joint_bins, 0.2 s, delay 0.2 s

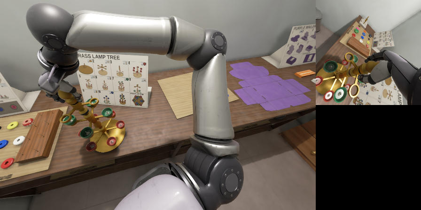R joints 129 28 86 100 -66 -64 20, 424 84 309, 0 -1 -100, 58 82 -1, 38, tips 12 14 104, 20 65 105, 5 64 105, -9 34 55. Torso joints 693. Base. Head -31 54. Camera 113 -39 557, 51 -30 -81, -51 -86 0

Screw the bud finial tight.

111 108 144 91 148 87 54 79 128 129 128 128 126 128 128 126 128 128 128 128 127 128 128 128 128 128
